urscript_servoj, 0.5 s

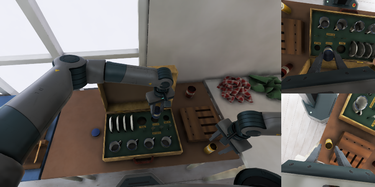R joints 74 81 -123 138 -132 62 -36, 289 -401 119, 0 0 -100, 97 26 0, 57. L joints 75 -1 -102 89 -105 79 -72, 493 -135 149, -1 1 -100, -25 97 1, 45. Torso joints 846. Base. Head -5 53. Camera 129 -11 803, 60 -5 -80, -9 -100 0
servoj([1.2934, 1.4059, -2.1453, 2.4079, -2.3052, 1.0839, -0.6223]) # right
rq_move(141) # right
servoj([1.3060, -0.0247, -1.7730, 1.5584, -1.8352, 1.3824, -1.2487]) # left
rq_move(166) # left
set_torso([0.846])
set_base([0.000, 0.000, 0.0000])
set_head([-0.0920, 0.9195])

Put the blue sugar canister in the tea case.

servoj([1.2933, 1.4065, -2.1455, 2.4069, -2.3050, 1.0825, -0.6236]) # right
servoj([1.2507, -0.0320, -1.8133, 1.5074, -1.8910, 1.3295, -1.2673]) # left
rq_move(186) # left
set_base([0.000, 0.000, -0.0001])
